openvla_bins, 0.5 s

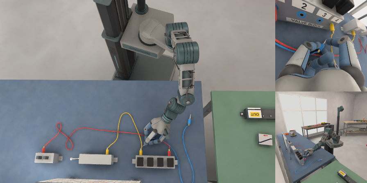R 64 267 1252, -50 75 43, -73 -63 24, 9, tips 0 -14 160, 34 0 158, 0 14 157, 24 0 99. Base. Camera 1292, -5 -30 -95

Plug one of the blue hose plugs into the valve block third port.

128 128 128 128 128 128 0 128 124 126 128 128 128 128 126 128 128 128 128 128 128 128
